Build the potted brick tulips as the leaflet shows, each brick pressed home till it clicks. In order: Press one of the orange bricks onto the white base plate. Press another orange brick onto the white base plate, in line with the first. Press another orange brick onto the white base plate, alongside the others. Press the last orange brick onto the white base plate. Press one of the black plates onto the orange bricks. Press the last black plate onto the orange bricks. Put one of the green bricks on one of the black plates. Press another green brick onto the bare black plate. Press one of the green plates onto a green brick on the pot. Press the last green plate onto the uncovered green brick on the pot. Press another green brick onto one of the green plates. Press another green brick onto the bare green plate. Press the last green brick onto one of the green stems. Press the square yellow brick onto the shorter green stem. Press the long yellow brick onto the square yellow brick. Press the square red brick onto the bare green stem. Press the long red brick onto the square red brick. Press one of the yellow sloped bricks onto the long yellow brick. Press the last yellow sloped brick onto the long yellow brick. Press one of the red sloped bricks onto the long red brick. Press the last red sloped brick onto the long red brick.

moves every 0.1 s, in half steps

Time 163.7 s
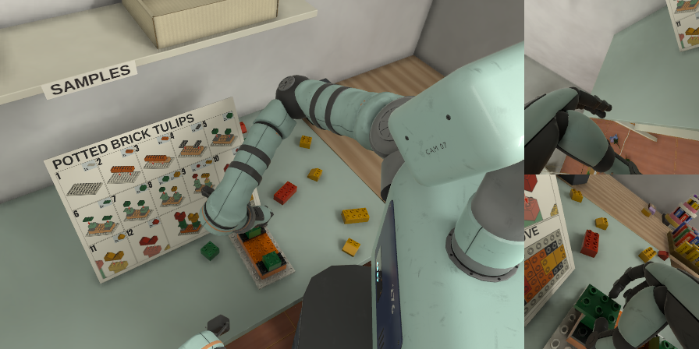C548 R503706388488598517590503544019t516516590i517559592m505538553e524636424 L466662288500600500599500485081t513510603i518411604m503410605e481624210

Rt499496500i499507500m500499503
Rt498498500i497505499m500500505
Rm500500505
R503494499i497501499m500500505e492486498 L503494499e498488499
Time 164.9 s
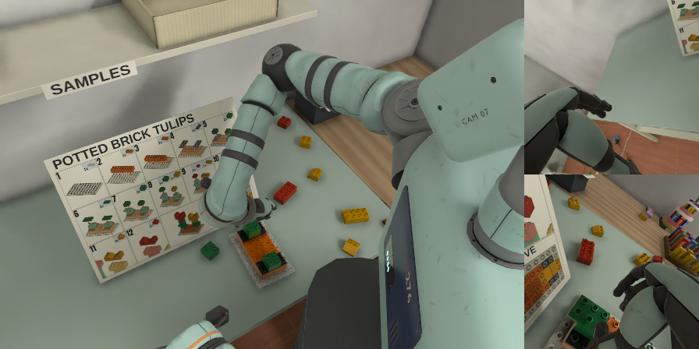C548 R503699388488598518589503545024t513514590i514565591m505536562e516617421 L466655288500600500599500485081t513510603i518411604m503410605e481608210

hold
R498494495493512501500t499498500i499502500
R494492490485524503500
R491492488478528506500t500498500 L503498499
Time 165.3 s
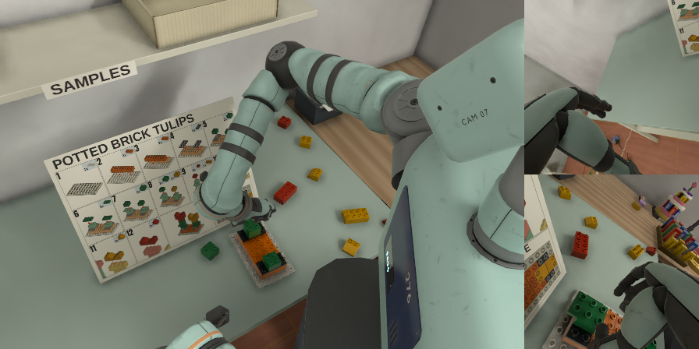C548 R502698387488599511594508533026t513512590i513566591m505536562e518616423 L466655288500600500599500485081t513510603i518411604m503410605e481608210

R488494484475526507500i500501500
R487496481473524508500
R490498481472524509500
R492498482474524510500
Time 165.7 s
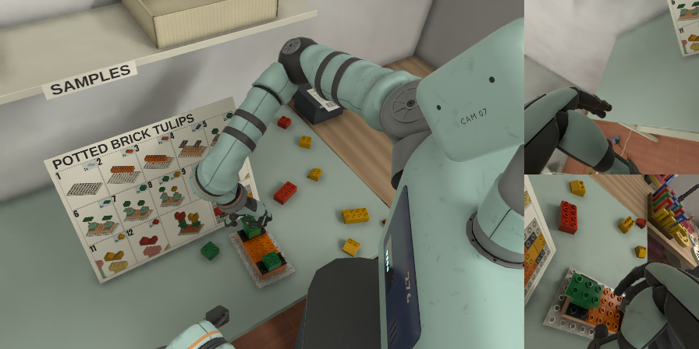C548 R498698382482598494598518512027t513512590i513567591m505536562e524616427 L466655288500600500599500485081t513510603i518411604m503410605e481608210

R494498483476526510500
R495498484478528511500
R497498485478528511500
R499498486479530509500
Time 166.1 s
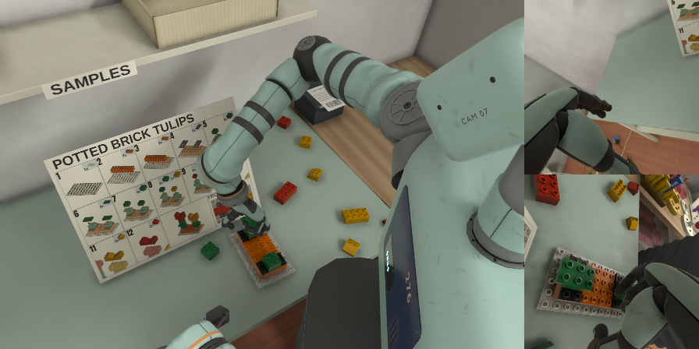C548 R497698378472594482596526487027t513512590i513567591m505536562e531618431 L466655288500600500599500485081t513510603i518411604m503410605e481608210

R501498487482532508500
R502498488483532509500
R504498489484532507500
R506496490484532507500
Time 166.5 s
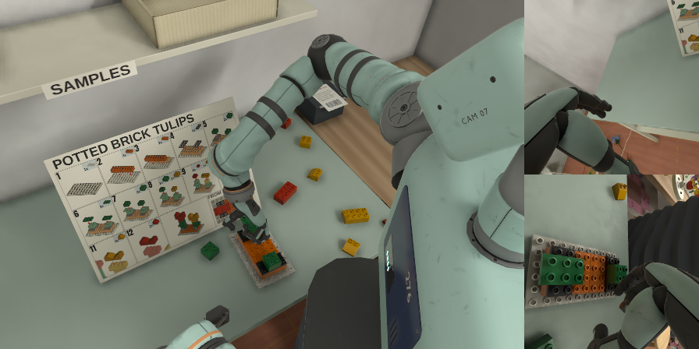C548 R497698376462590479587528460027t513512590i513567591m505536562e539618434 L466655288500600500599500485081t513510603i518411604m503410605e481608210

R507496492486534508500
R508496493487534507500
R508496493487534507500
R507496495489534508500
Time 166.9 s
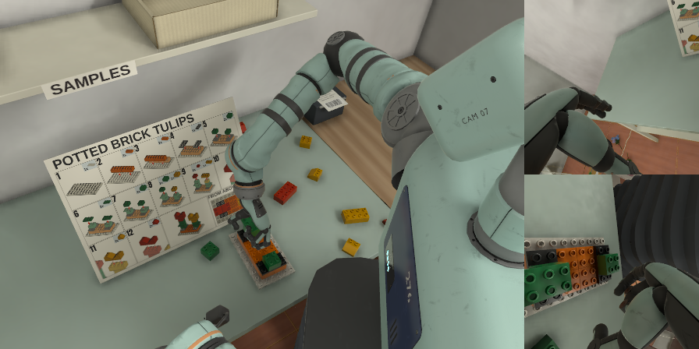C548 R497697375452586482572527436027t513512590i513567591m505536562e547618437 L466655288500600500599500485081t513510603i518411604m503410605e481608210

R509496496490534506500
R511496497492536507500
R511496497492536507500
R510496499492534507500
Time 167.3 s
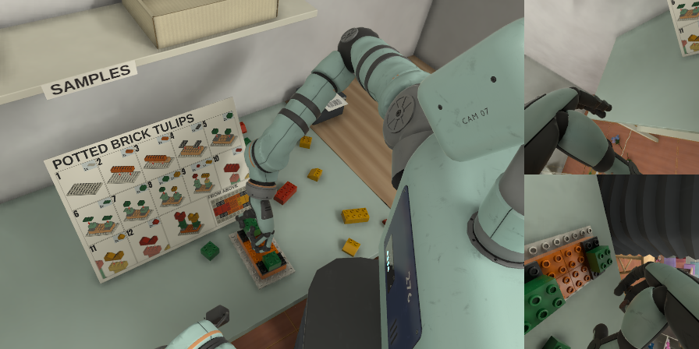C548 R499697375444583491550525417027t513512590i513567591m505536562e555616438 L466655288500600500599500485081t513510603i518411604m503410605e481608210

R510496499492534507500
R511496501492536507500
R512496502493536505500
R512494502494536506500
